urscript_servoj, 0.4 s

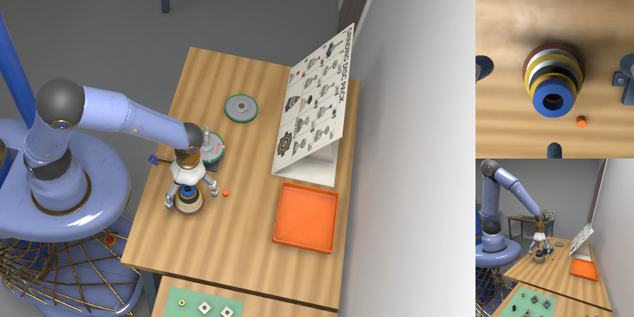R joints 32 17 50 127 -19 43 -30, 395 74 89, 0 0 -100, 49 87 0, 130, tips 0 -71 147, 64 37 147, -64 37 147. Torso joints 526. Base. Camera 559 -595 1402, -3 52 -86, 98 19 8
servoj([0.5635, 0.2938, 0.8699, 2.2200, -0.3280, 0.7587, -0.5303])
rq_move(21)
set_thumb([0.000, -0.071, 0.147])
set_index([0.064, 0.037, 0.147])
set_middle([-0.064, 0.037, 0.147])
set_torso([0.526])
set_base([0.000, 0.000, 0.0000])

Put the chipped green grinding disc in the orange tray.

servoj([0.6677, 0.1412, 0.9461, 2.1334, -0.1425, 0.9338, -0.6989])
rq_move(71)
set_thumb([0.000, -0.062, 0.147])
set_index([0.049, 0.028, 0.147])
set_middle([-0.048, 0.028, 0.147])
